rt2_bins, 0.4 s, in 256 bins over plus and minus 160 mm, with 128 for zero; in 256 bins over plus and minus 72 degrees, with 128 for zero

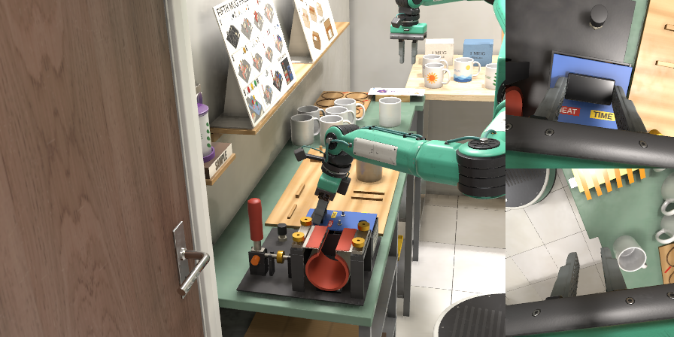R 454 -328 285, 0 -1 -100, 100 -8 0, 28. L 519 472 98, 31 2 -95, 8 -100 0, 55. Base. Camera 69 1851 849, 38 -84 -39, -92 -38 -7

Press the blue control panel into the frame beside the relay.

0 128 128 128 128 128 128 191 129 129 124 128 128 128 150 128 128 128
